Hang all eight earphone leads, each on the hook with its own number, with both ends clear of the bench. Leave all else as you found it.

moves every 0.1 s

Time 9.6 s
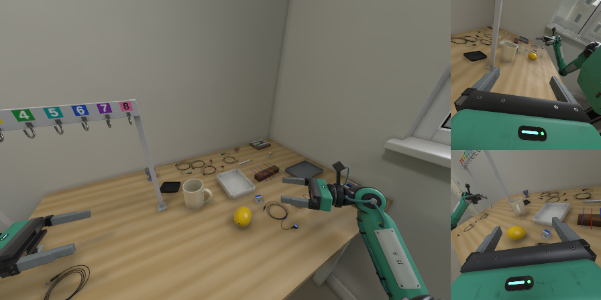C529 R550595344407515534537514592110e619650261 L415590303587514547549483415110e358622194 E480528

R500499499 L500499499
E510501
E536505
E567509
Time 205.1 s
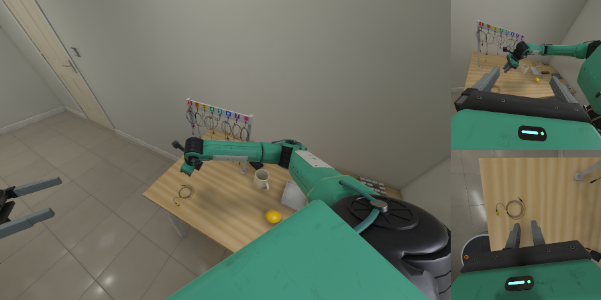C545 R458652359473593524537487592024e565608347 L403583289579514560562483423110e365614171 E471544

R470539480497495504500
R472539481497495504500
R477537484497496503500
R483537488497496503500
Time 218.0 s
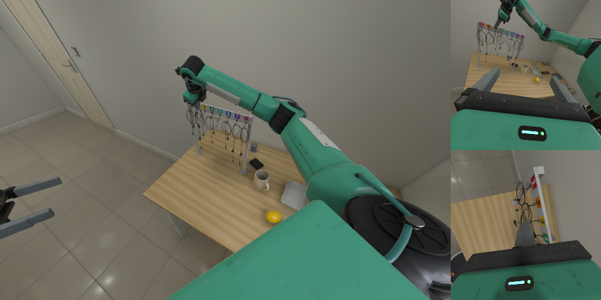C545 R466596413489590542551469580000e555574358 L404583289579514560562483423110e365614171 E471544

R510499514
R507501514
R504504512
R499510508
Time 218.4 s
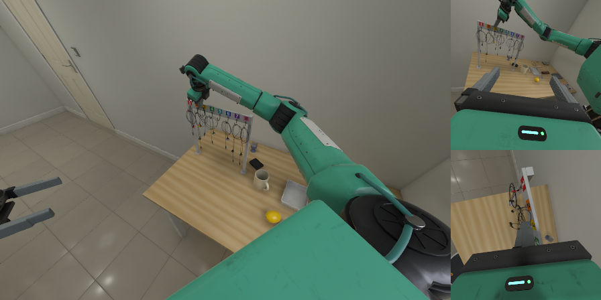C545 R468597420488590542551469580000e555574358 L403583289579514560562483423110e365614171 E471544

R496514505
R495515504
R495514503
R497514501
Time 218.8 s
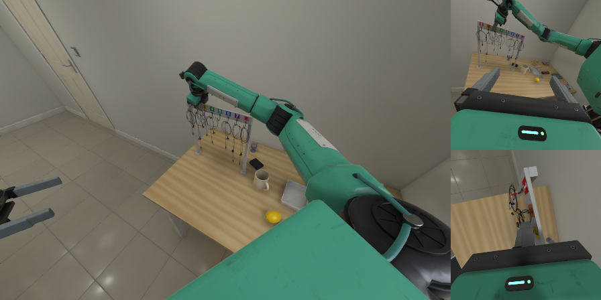C545 R466604422489590542551469580000e552576357 L404583289579514560562483423110e365614171 E471544

R500512500
R501508499
R501505499500500500510
R501502499500500500509
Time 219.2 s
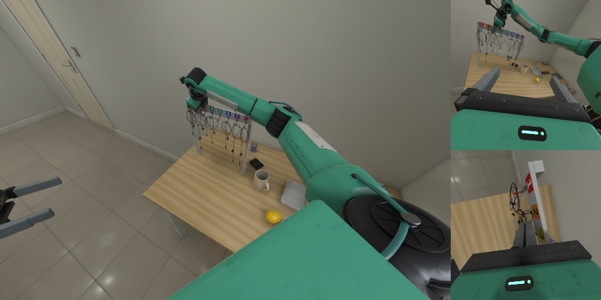C545 R466608422489590542551469580002e552578357 L404583289579514560562483423110e365614171 E471544

hold
hold
hold
hold
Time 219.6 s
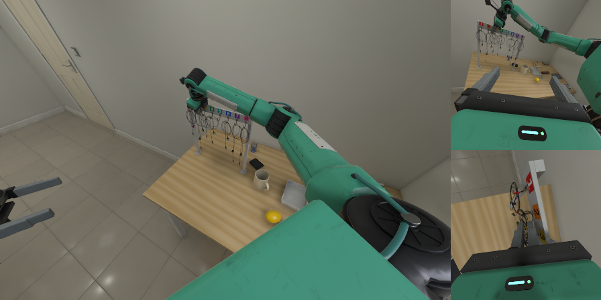C545 R466608422489590542551469580008e552579357 L404583289579514560562483423110e365614171 E471544

hold
hold
hold
hold
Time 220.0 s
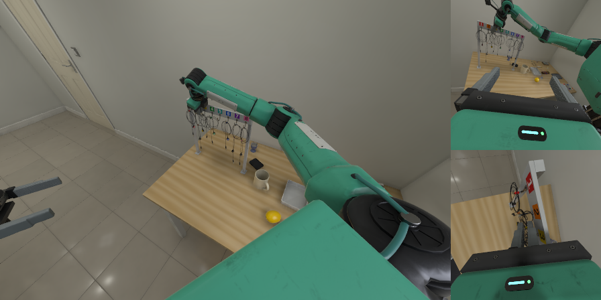C545 R466608422489590542551469580008e552579357 L404583289579514560562483423110e365614171 E471544

hold
hold
hold
hold
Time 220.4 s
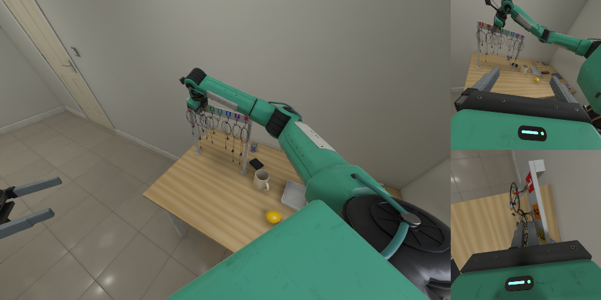C545 R466608422489590542551469580008e552578357 L404583289579514560562483423110e365614171 E471544

hold
hold
hold
hold
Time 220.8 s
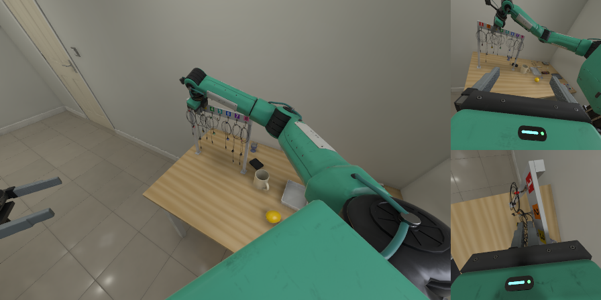C545 R466608422489590542551469580008e552578357 L404583289579514560562483423110e365614171 E471544

hold
hold
hold
hold
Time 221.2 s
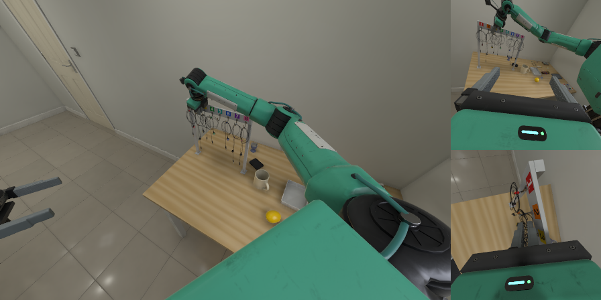C545 R466608422489590542551469580008e552578357 L404583289579514560562483423110e365614171 E471544

hold
hold
hold
hold
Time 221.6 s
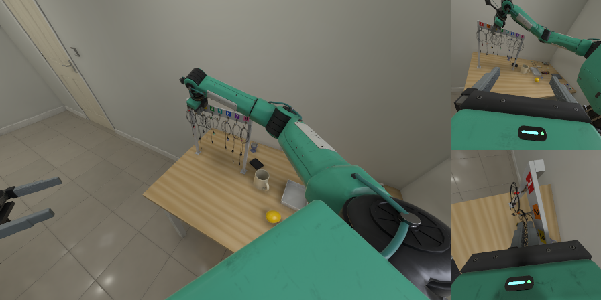C545 R466608422489590542551469580008e552578357 L404583289579514560562483423110e365614171 E471544

hold
hold
hold
R498497494
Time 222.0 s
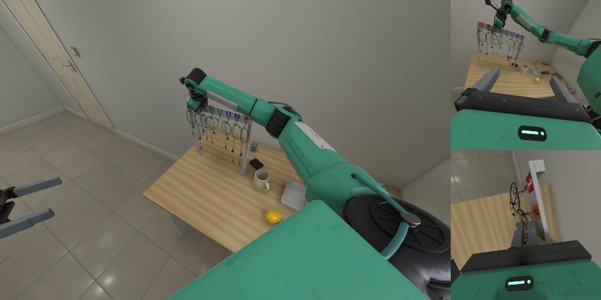C545 R466608422489590542551469580008e552578357 L404583289579514560562483423110e365614171 E471544

R494496487500500500516
R487493477
R483492469
R488496465500503502500
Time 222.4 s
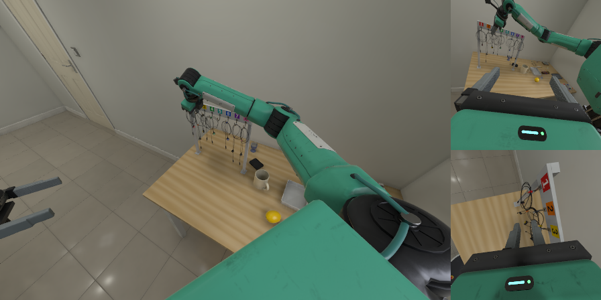C545 R460606413489590542551469580024e550578357 L404583289579514560562483423110e365614171 E471544

R497502463499506503500
R510511463497510505500
R522519464496513506500
R529524465496515507500
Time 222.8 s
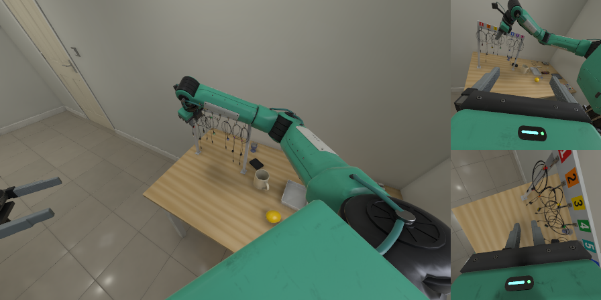C545 R462609399489590541562474574024e557584356 L404583289579514560562483423110e365614171 E471544

R532526463495516508500
R532526464495516508500e531526489
R533526463495517507500e531526487
R532527464495517507500
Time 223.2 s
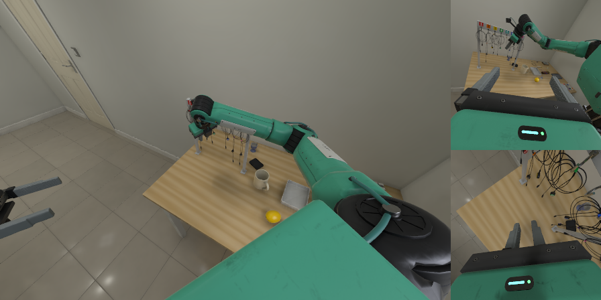C545 R476621382488592538582487556024e571595352 L403582289579514560562483423110e365614171 E471544

R532527464495517507500
R533526464495517507500
R533526465495517506500
R534526470495517505500
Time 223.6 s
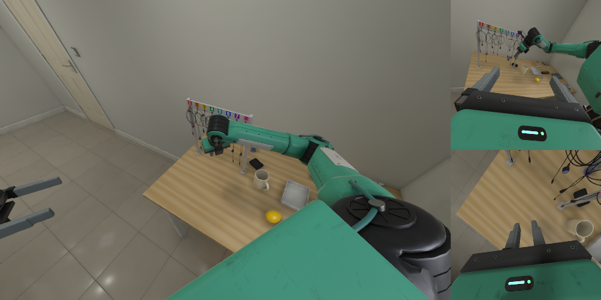C545 R490632367488593534594499534024e586603344 L403583289579514560562483423110e365614171 E471544

R536524476495516504500
R539523484495516503500
R541522492495516502500
R543521500495515501500
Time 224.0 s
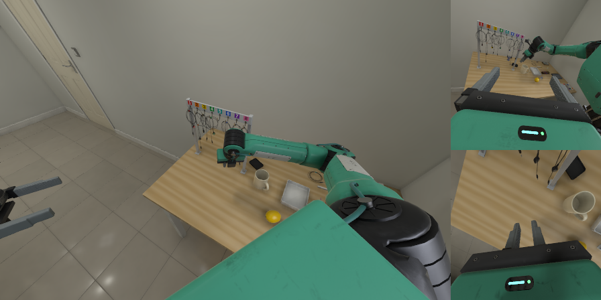C545 R507642360492595530599505510024e602605336 L403583289579514560562483423110e365615171 E471544

R545519507496515500500
R547518513496515499500
R549517518496515498500
R550517520496514497500
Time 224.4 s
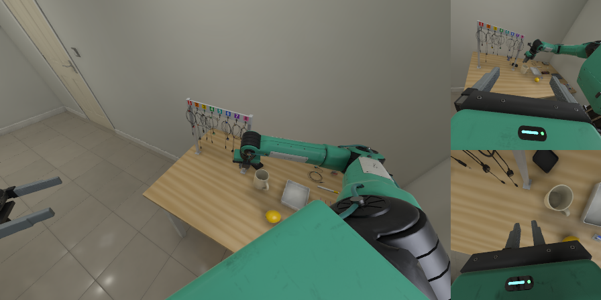C545 R527651366500597525599504487024e616599329 L403583289579514560562483423110e364615172 E471544

R550516520496514497500
R550516520497515497500
R550517520498515497500
R550517520498515496500
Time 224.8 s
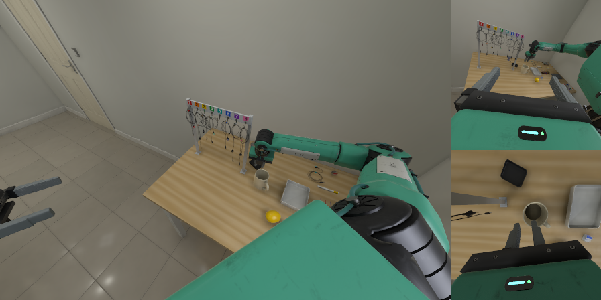C545 R548658375509598519594498465024e625592323 L403583289579514560562483423110e364615172 E471544

R550516520498514496500
R549516520498514496500
R550516519499515496500
R550517519500515496500
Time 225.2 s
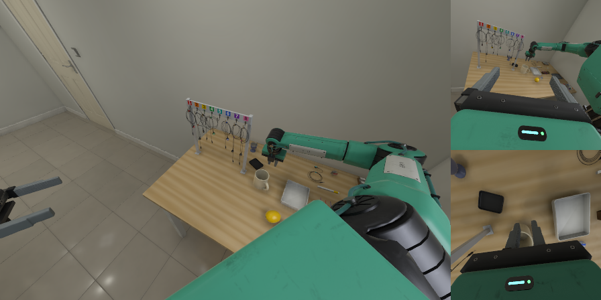C545 R569666385518597513584492446024e629588321 L403583289579514560562483423110e364615171 E471544

R549516520500514495500
R549515520500514495500
R549516520500515495500e496503503
R548515519500514494500
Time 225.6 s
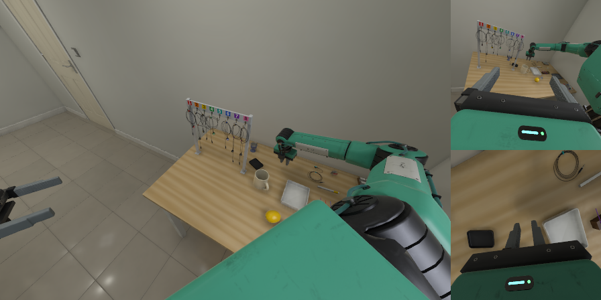C545 R591674394527596508569486429024e629589321 L403583289578514560562483423110e364615171 E471544

R548515520501514494500
R548516520502514494500
R548514520502513494500
R548512518502512494500
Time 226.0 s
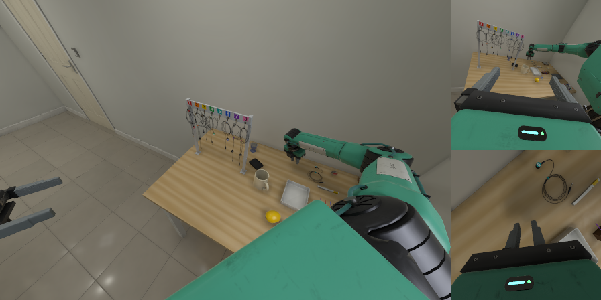C545 R612681403537593502551482416024e625594323 L403583289578514560562483423110e364615171 E471544

R546509515503511495500
R543502507505507497500
R541494499506503499500
R539485491507499501500
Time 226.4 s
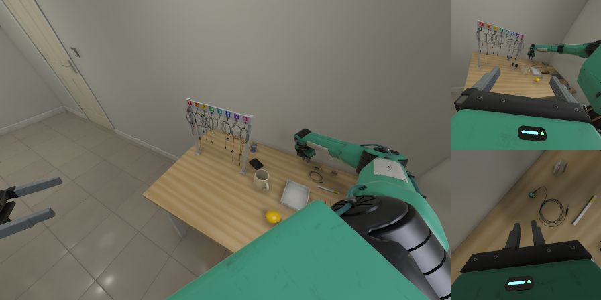C545 R629683407541591502540484410024e625594322 L403583289578514560562483423110e364615171 E471544

R535481485507497502500
R527487483507497502500
R521496485506498502500
R513510490505502502500
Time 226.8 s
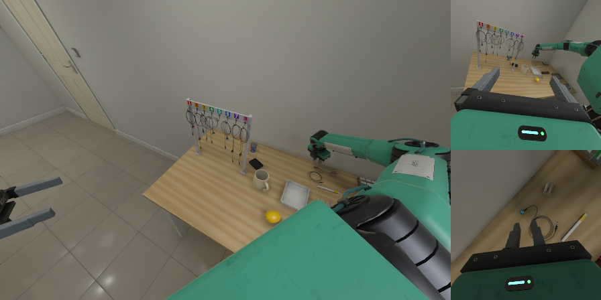C545 R644678402538592513544495410024e635581315 L403583289579514560562483423110e364615172 E471544

R507521495504505501500
R502530497503507500500
R500530499502507499500
R499524499502506499500
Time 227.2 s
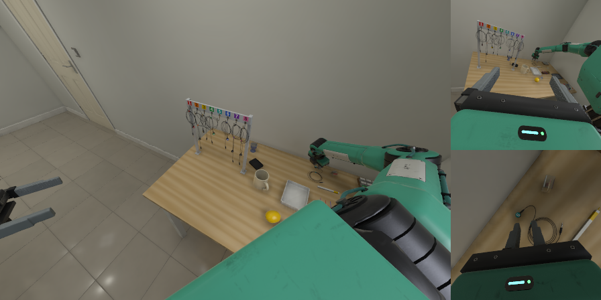C545 R646690400539591514535499406024e633588316 L403583289579514560562483423110e364615171 E471544

R500514499
R500505498501501500500
R500500498500501500500
R499499499
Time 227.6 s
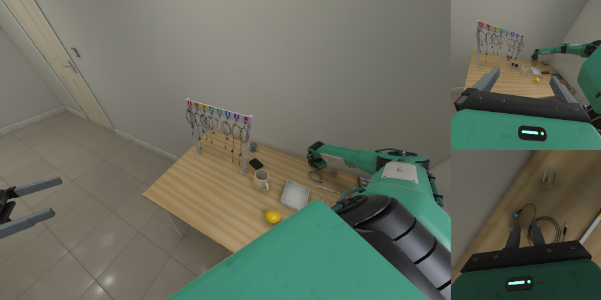C545 R646694400540591514532500405024e631592316 L403583289578514560562483423110e364615171 E471544

hold
R500499499
R501502497
R502505494
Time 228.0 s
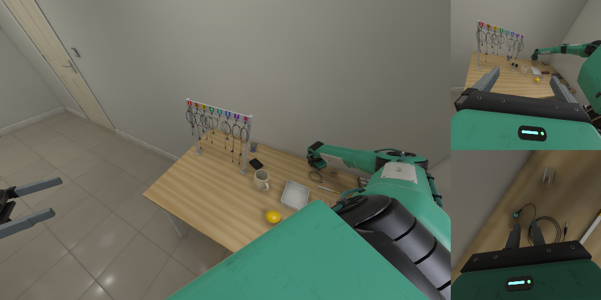C545 R646695400540591513531500405024e631592316 L403583289579514560562483423110e364615171 E471544

R502506494
R502505496
R501504497
R500502498
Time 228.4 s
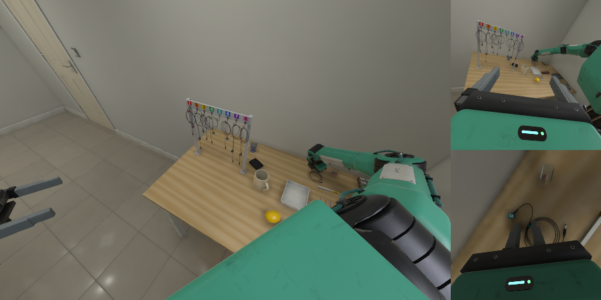C545 R647697399539591513531500405024e630594316 L403583289579514560562483423110e364615171 E471544

R500501499
R500502499
R500502499
R500502499
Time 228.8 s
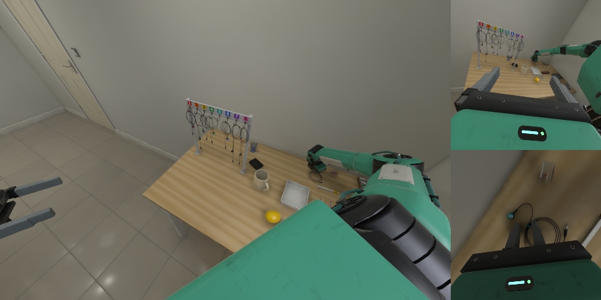C545 R647699399540591513531500405024e630595316 L403583289579514560562483423110e364615172 E471544

R500502499
R500503499500499500500
hold
R500503499500500500476
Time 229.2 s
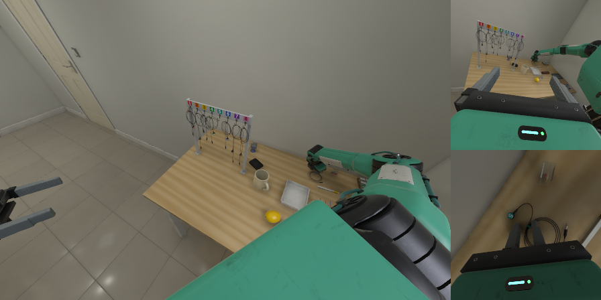C545 R648699399540591513532500405024e630595316 L403583289579514560562483423110e364615172 E471544

hold
hold
hold
R500503499
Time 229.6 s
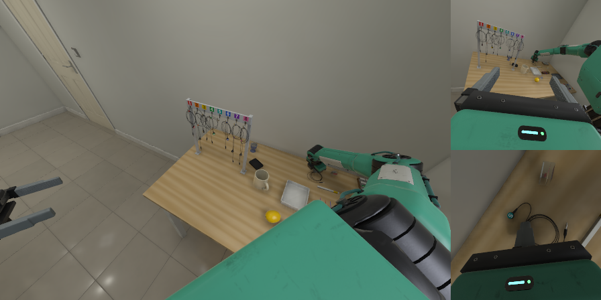C545 R648699399540591513532500405000e630595317 L403583289579514560562483423110e364615172 E471544

hold
hold
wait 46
R500494499
R500488499
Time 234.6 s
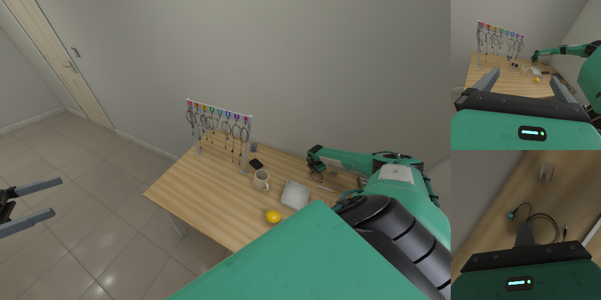C545 R647698399540591513532500405000e630594316 L403583289579514560562483423110e364615172 E471544

R501478499
R500466499499499499500
R498457501496498496500
R495453503492498494500
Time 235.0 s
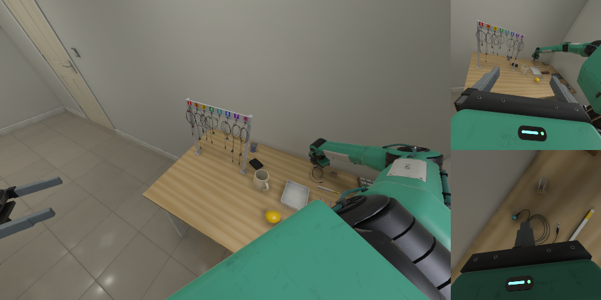C545 R647685399542590512533497406000e634585315 L403583289579514560562483423110e364615172 E471544

R493450506489497493500
R491448508487496492500
R486449507487495493500
R482453506489494495500
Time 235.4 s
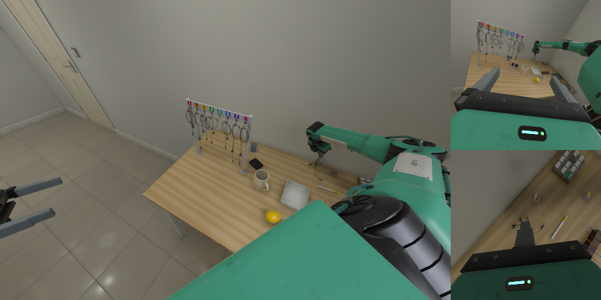C545 R643664402551586499538477410000e632582318 L403583289579514560562483423110e364615171 E471544

R477455507490492497500
R472460507492492500500
R465464507494491503500
R460468507496490506500
